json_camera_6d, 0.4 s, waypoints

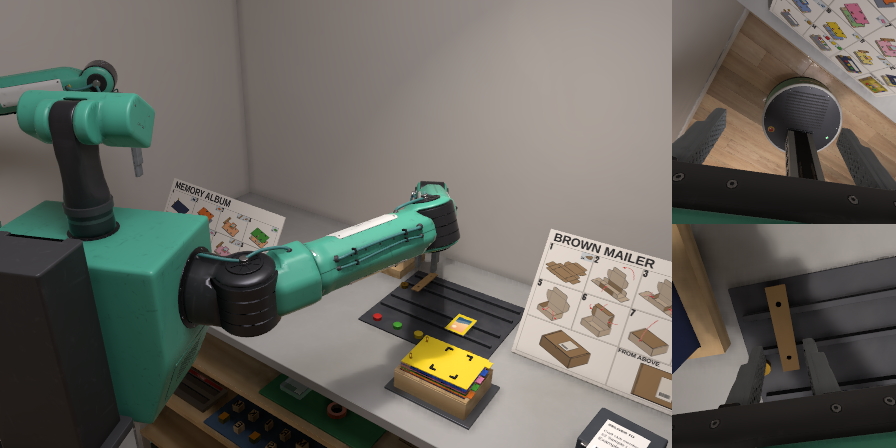R 245 112 1628, 0 89 45, 79 28 -55, 38. L -513 -128 1388, 0 90 44, 98 9 -20, 110. Base. Camera 893, 0 -90 -44
{"right": {"position": [0.245, 0.112, 1.628], "rotation": [0.613, -0.354, 0.706, 0.790, 0.276, -0.547], "gripper": 0.038}, "left": {"position": [-0.513, -0.128, 1.388], "rotation": [0.218, -0.431, 0.876, 0.976, 0.094, -0.197], "gripper": 0.110}, "base": [0.000, 0.000, 0.000]}

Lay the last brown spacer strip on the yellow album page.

{"right": {"position": [0.245, 0.114, 1.628], "rotation": [0.614, -0.357, 0.704, 0.789, 0.276, -0.549], "gripper": 0.038}, "left": {"position": [-0.513, -0.128, 1.387], "rotation": [0.218, -0.431, 0.876, 0.976, 0.093, -0.197], "gripper": 0.110}, "base": [0.000, 0.000, 0.000]}
